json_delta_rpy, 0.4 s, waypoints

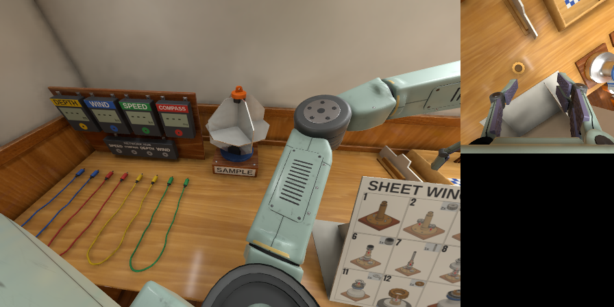R 701 -376 1057, 9 -19 -98, -26 -95 16, 71. Base. Camera 231 36 1338, 67 31 -67, 42 -91 0

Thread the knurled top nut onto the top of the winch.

{"arm": {"position": {"x": 22.4, "y": 39.8, "z": -157.2}, "rotation": {"roll": 10.8, "pitch": 5.6, "yaw": 19.1}}, "base": {"forward": 0.0, "left": -0.1, "turn_left": 0.0}}
